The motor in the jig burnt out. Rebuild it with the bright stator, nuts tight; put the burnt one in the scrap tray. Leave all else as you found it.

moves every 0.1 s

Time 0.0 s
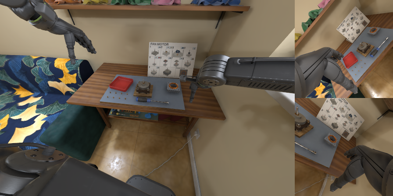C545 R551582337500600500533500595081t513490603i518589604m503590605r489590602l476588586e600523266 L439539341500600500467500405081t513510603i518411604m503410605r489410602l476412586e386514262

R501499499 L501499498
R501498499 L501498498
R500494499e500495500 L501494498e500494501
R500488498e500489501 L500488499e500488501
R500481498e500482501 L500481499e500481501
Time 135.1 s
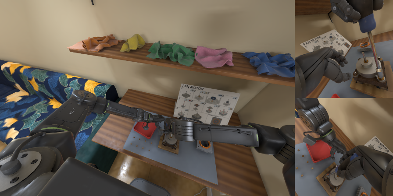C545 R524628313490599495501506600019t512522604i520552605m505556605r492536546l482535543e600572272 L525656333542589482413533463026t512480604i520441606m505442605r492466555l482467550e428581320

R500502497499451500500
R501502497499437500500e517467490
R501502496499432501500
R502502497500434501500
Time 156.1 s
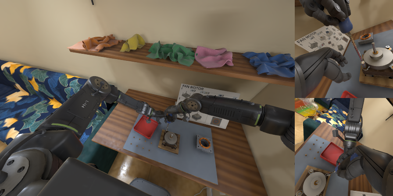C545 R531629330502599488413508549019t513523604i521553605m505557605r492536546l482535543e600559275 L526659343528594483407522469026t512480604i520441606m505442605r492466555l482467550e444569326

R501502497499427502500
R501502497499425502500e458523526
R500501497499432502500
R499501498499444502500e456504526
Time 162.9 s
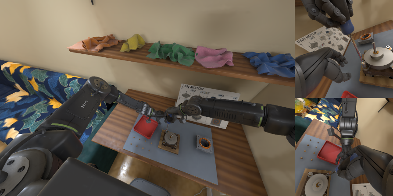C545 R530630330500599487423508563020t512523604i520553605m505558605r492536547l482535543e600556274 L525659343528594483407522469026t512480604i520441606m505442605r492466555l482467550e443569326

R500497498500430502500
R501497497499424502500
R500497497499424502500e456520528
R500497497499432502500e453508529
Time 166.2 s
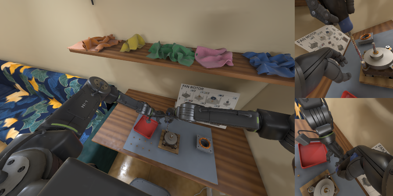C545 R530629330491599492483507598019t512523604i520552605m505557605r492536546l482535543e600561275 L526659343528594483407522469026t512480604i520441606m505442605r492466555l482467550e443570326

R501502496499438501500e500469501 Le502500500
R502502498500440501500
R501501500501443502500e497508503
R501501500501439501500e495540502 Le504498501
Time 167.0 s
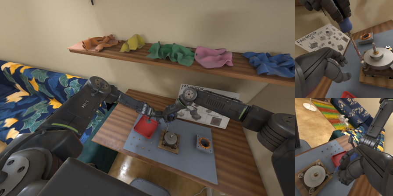C545 R531629330508599490401508492019t513523604i520552605m505557605r492536546l482535543e593567278 L525659343528594483407522469026t512480604i520441606m505442605r492466555l482467550e444569326

R499501497499442502500e457504525
R499499498
R500497498499487500500
R500496498500507500500
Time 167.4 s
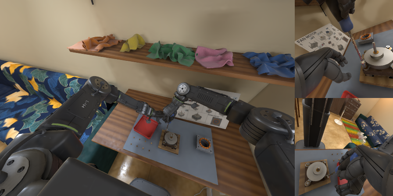C545 R531629329511599493411506456020t512522604i520552605m505556605r492536546l482535543e584568284 L526659343528594483407522469026t512480604i520441606m505442605r492466555l482467550e444569326

R500495498500522500500
R500496498500540500500e529492484
R499498499500557500500e537488478
R499499500500569500500
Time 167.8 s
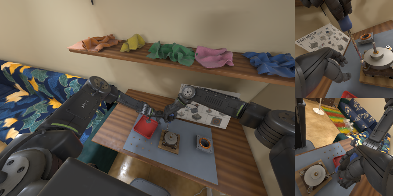C545 R531628329508599489400508500020t512522604i520552605m505556605r492536546l482535543e591565280 L525659343528594483407522469026t512480604i520441606m505442605r492466555l482467550e444569326

R499498500501573501500
R498497500501570502500e521461486
R497497499501564503500e510464493
R497498498501561502500e508489493 Le502500500
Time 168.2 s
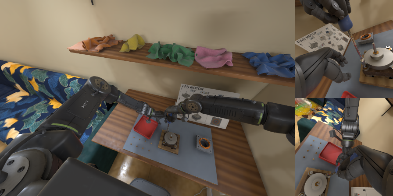C545 R530628330498599487429508570020t512522604i520552605m505556605r492536546l482535543e599555274 L525659343528594483407522469026t512480604i520441606m505442605r492466555l482467550e444569326

R497499499501564502500
R499497502502566501500
R500496504503561501500
R500497503503548501500
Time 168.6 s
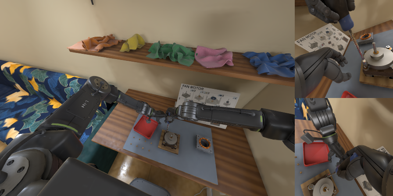C545 R530628330489599492489507599020t512522604i520553605m505557605r492536546l482535543e600560274 L525659343528594483407522469026t512480604i520441606m505442605r492466555l482467550e443569326

R500499501502529500500
R500502500501514500500
R500504499
R500504499500499500500
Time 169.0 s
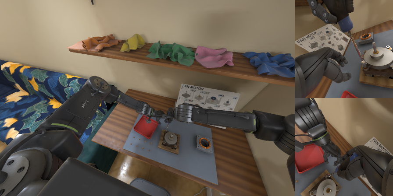C545 R530629331488599495507506600020t512522604i520553605m505557605r492536546l482535543e599563275 L525659343528594483407522469026t512480604i520441606m505442605r492466555l482467550e444569326

R500502498500491499500
R500502498500479499500
R500502497499459499500e509484494
R501502496499443500500
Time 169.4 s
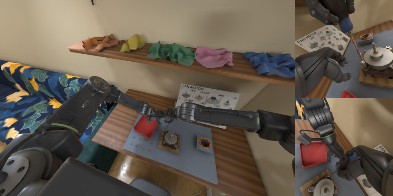C545 R529629330491599491479507598020t512523604i520553605m505557605r492536546l482535543e600562274 L526659343528594483407522469026t512480604i520441606m505442605r492466555l482467550e444569326

R501502497499436501500
R502501498500438501500
R502501500501438501500
R501501500501434501500
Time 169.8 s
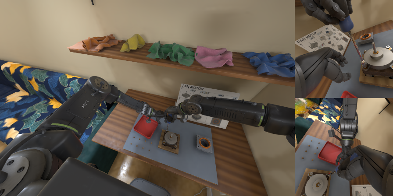C545 R530629330500599487421508561019t513523604i520553605m505557605r492536546l482535543e600556274 L526659343528594483407522469026t512480604i520441606m505442605r492466555l482467550e444569326

R501502498500428502500
R500501497499423502500
R500501497499425502500e456522527
R500501497499434502500e454510528
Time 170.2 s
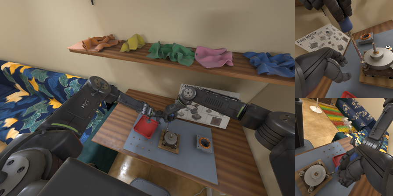C545 R531629329509599491402508484020t513523604i520553605m505557605r492536546l482535543e592567279 L525659343528594483407522469026t512480604i520441606m505442605r492466555l482467550e444569326

R500500498499451502500
R499498498499474501500
R499496498500495500500
R499496498500513500500
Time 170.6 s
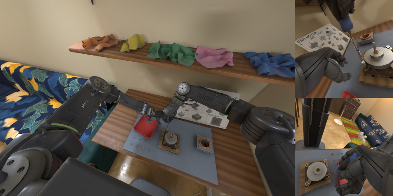C545 R531628329511599493410507457020t512522604i520552605m505556605r492536546l482535543e584567284 L526659343528594483407522469026t512480604i520441606m505442605r492466555l482467550e444569326

R500495498500528500500e521497488
R500497499500547500500e531492483
R499498499501562500500
R499499500501571501500e538478475
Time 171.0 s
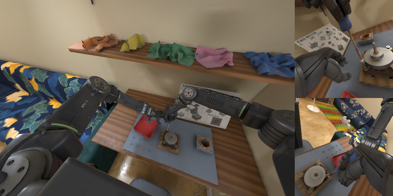C545 R531628329508599488401509508020t512522604i520552605m505556605r492536546l482535543e593565279 L525658343528594483407522469026t512480604i520441606m505442605r492466555l482467550e443569326

R498498500501572502500
R498497500501567503500e514457490
R497497498501561503500e507470495
R498498498501559502500e507498494 Le501501500
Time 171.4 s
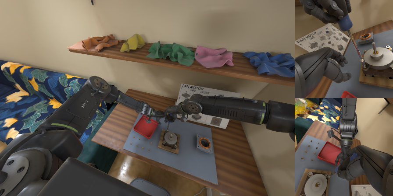C545 R530628330497599487432508573020t512522604i520552605m505556605r492536546l482535543e600553275 L525658343528594483407522469026t512480604i520441606m505442605r492466555l482467550e444569326

R498498499501565501500
R499498502502565501500
R500497504503558501500
R500497503503542501500
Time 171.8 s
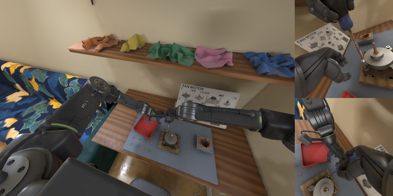C545 R530628330489599493492507599020t512522604i520553605m505557605r492536546l482535543e600560274 L525659343528594483407522469026t512480604i520441606m505442605r492466555l482467550e443569326

R500498501502524500500
R500499500501511500500
hold
hold
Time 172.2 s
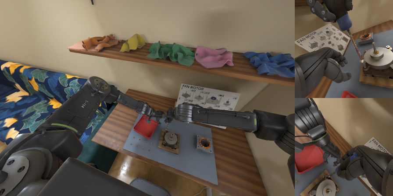C545 R530628331488599496507505600020t512522604i520553605m505557605r492536546l482535543e599562275 L525659343528594483407522469026t512480604i520441606m505442605r492466555l482467550e443569326

hold
R500501498
R501502498
R501504498
R501504498499499500500
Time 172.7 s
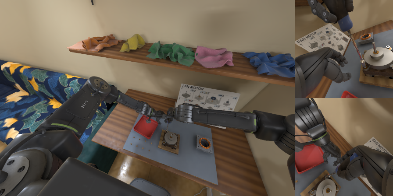C545 R530628330488599495507505600020t512522604i520553605m505557605r492536546l482535543e599563275 L525659343528594483407522469026t512480604i520441606m505442605r492466555l482467550e443570326

R500503498500492500500
R500502498500482500500e504495497
R500502497499463500500
R499502496498446500500e506474497
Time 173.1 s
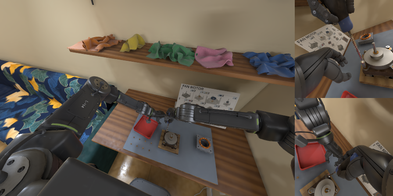C545 R530629330489599493490506599020t512523604i520553605m505557605r492536546l482535543e600561274 L526659343528594483407522469026t512480604i520441606m505442605r492466555l482467550e444570326

R500502496499438500500e500469501 Le502500500
R501502498500439501500
R501501500501442501500e497510502
R501501499500439501500t501507499i500498499e494538503
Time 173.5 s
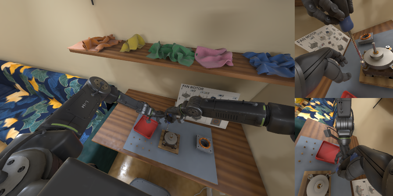C545 R530629330498599487430508571019t512523604i520553605m505557605r492536546l482535543e600555274 L526659343528594483407522469026t512480604i520441606m505442605r492466555l482467550e444570326

R501502497499432502500
R501502496499426502500
R501501496499423502500
R500501497499430502500e454514528
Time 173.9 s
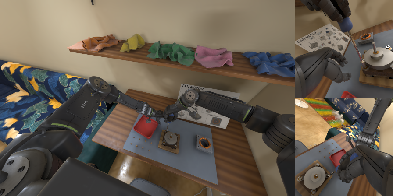C545 R531629329508599489400508502019t513523604i520552605m505557605r492536546l482535543e594567278 L525658343528594483407522469026t512480604i520441606m505442605r492466555l482467550e443569326

R500501497498442501500e456501526
R500499498499465501500
R500497498499487500500
R500496498500507500500
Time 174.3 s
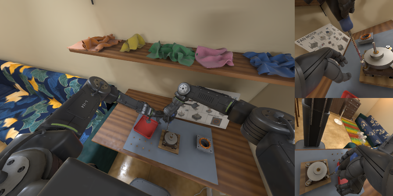C545 R532628329511599493411506455019t513522605i520552605m505556605r492536546l482535543e584567283 L526659343528594483407522469026t512480604i520441606m505442605r492466555l482467550e444569326

R499495498500522500500
R499496498500540500500e528494484
R499498499500557500500e537489477
R499499500500568500500t500509498i500500501
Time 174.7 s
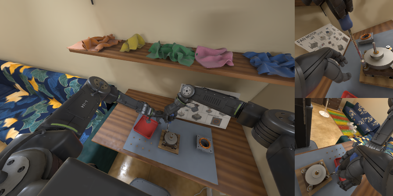C545 R531628329509599489401508490019t513522605i520552605m505556605r492536546l482535543e592565279 L525659343528594483407522469026t512480604i520441606m505442605r492466555l482467550e443569326

R499498500501573501500e533471478
R498497500501570502500
R497497499501564503500e510464493
R497498498501561502500e508490493 Le502499500
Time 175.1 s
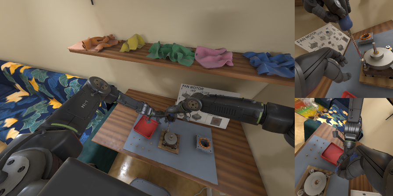C545 R531628330500599487423508563020t513522605i520552606m505556605r492536547l482535543e600555274 L525659343528594483407522469026t512480604i520441606m505442605r492466555l482467550e443570326

R497499499501564502500
R499498501502567501500
R500497503503561501500
R500497503503548501500
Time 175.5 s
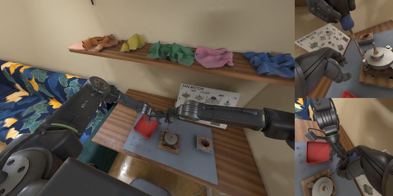C545 R530628329490599490482508598019t512523604i520552606m505557605r492536547l482535543e601559273 L525659343528594483407522469026t512480604i520441606m505442605r492466555l482467550e443569326

R500499502502529500500
R500502500
R500504499
R500504498500499500500
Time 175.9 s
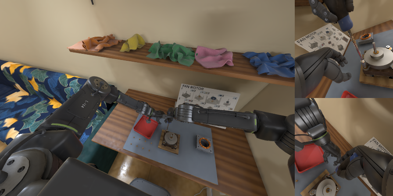C545 R530628330488599495507506600019t512523604i520552606m505557605r492536547l482535543e599563275 L526659343528594483407522469026t512480604i520441606m505442605r492466555l482467550e443569326

R500502498500491500500
R500502498500479500500
R500502497499459500500e508487494
R500502496499443500500
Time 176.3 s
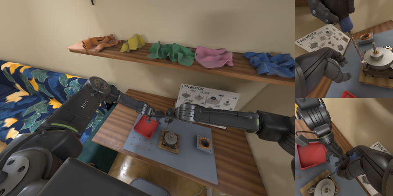C545 R530629330490599492487506599019t512523604i520552606m505557605r492536546l482535543e600562274 L526659343528594483407522469026t512480604i520441606m505442605r492466555l482467550e444570326

R501502497499436500500
R502502498500438501500
R501501500501437501500
R501502499500432502500i500499499
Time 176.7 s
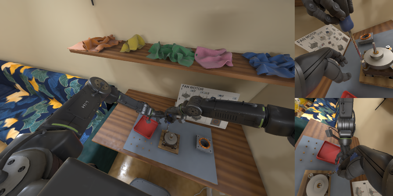C545 R530629329499599487427508568019t513523604i520552606m505557605r492536546l482535543e601557274 L526659343528594483407522469026t512480604i520441606m505442605r492466555l482467550e444570326

R501502498499426502500
R501502496499421502500
R500501496499425503500e456520528
R500501497499435502500e455508528
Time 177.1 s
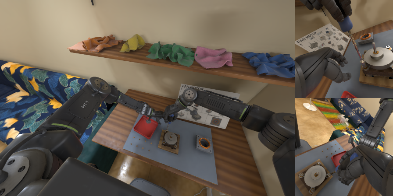C545 R531629329509599490401508492019t513523604i521552605m505557605r492536546l482535543e592567279 L525659343528594483407522469026t512480604i520441606m505442605r492466555l482467550e444570326

R499500498499453501500
R499498498499476501500
R499496498499498500500
R500496498500514500500
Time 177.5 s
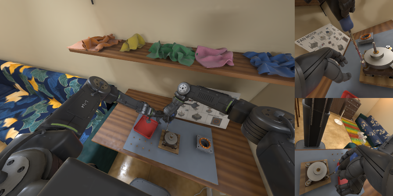C545 R531628329511599493410506456019t513522605i521552605m505556605r492536546l482535543e584566284 L526658343528594483407522469026t512480604i520441606m505442605r492466555l482467550e444569325

R500496498500530500500
R500497499500548500500e533493480
R499498499500563500500
R499498500501572501500e536475477
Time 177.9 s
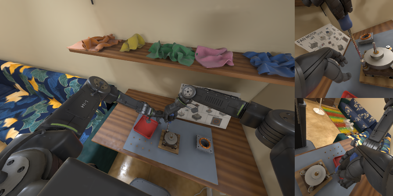C545 R531628329508599488400508499019t513522605i521552605m505556605r492536546l482535543e593564279 L525658343528594483407522469026t512480604i520441606m505442605r492466555l482467550e443569326

R498498500501572502500
R498497500501567503500
R497497499501560503500e509475493
R497498498501560502500e507501493 Le504498500
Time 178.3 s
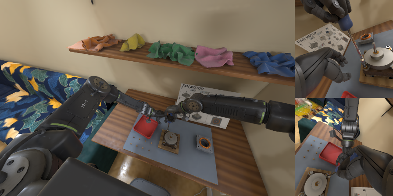C545 R531628330498599487428508569019t513522605i521552605m505556605r492536546l482535543e600553274 L525658343528594483407522469026t512480604i520441606m505442605r492466555l482467550e443569326

R498499499501565501500
R499498502502565501500
R500497504503557501500
R500498503503540501500
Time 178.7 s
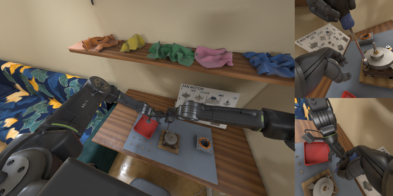C545 R530628330489599491488507599019t512522605i521552605m505556605r492536546l482535543e600560274 L525659343528594483407522469026t512480604i520441606m505442605r492466555l482467550e443569326

R500498501502522500500
hold
hold
hold
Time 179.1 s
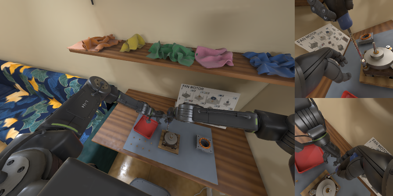C545 R530627330488599495507506600019t512522605i521552605m505556605r492536546l482535543e599562275 L525659343528594483407522469026t512480604i520441606m505442605r492466555l482467550e444569326

hold
R500501499
R499503499
R499504499
R500505499501499500500
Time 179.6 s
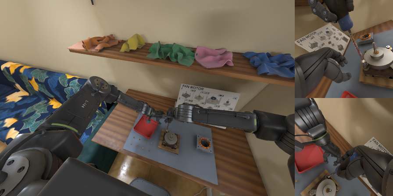C545 R530628330488599495507506600019t512522605i521552605m505556605r492536546l482535543e599563275 L525659343528594483407522469026t512480604i520441606m505442605r492466555l482467550e444569326

R500503499501493500500
R500502498500483500500
R500503497499463500500e509485494
R500503496499445500500
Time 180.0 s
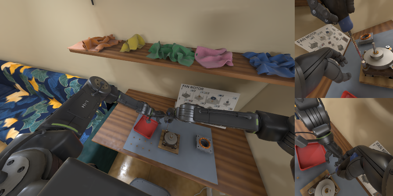C545 R530629330489599493490506599019t513522604i521552605m505556605r492536546l482535543e600562274 L526659343528594483407522469026t512480604i520441606m505442605r492466555l482467550e444569326

R500503496499438500500e500467501 Le502499500
R502502498500440501500
R502502500501443501500
R501502500501440502500
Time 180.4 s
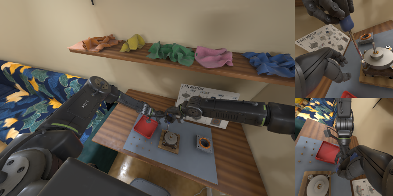C545 R530629329498599487431507572019t513523604i521552605m505557605r492536546l482535543e600554274 L526659343528594483407522469026t512480604i520441606m505442605r492466555l482467550e444569326

R500502498500434502500
R500502497499427502500
R501502497499424502500
R500502497499430502500e454515529
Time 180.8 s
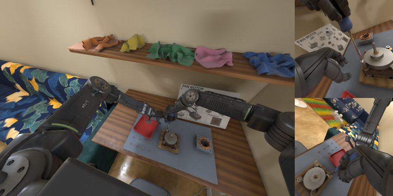C545 R531629330507599489400507504019t513523604i521552605m505557605r492536546l482535543e594565279 L525659343528594483407522469026t512480604i520441606m505442605r492466555l482467550e444569326

R500501497499441502500
R499499497499463501500t498509498
R499497498499485501500
R499496498500505500500
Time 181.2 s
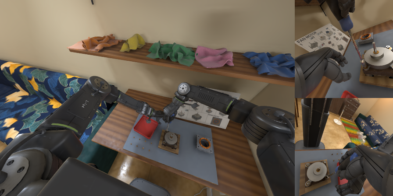C545 R531628329510599492411506455020t512522605i521552605m505556605r492536546l482535543e584566284 L526659343528594483407522469026t512480604i520441606m505442605r492466555l482467550e444569326

R500496498500520500500
R500497498500538500500e527494485
R499498499500555500500
R499499500501567500500e538481476
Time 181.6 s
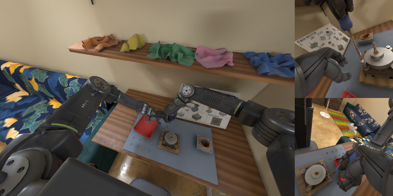C545 R531628329508599489401507488020t512522605i521552605m505556605r492536546l482535543e591565280 L525659343528594483407522469026t512480604i520441606m505442605r492466555l482467550e444569326

R498498500501573501500
R498497500501569502500e519458487
R498497499501562503500
R498498498501555503500t501510497i499500500e504473496
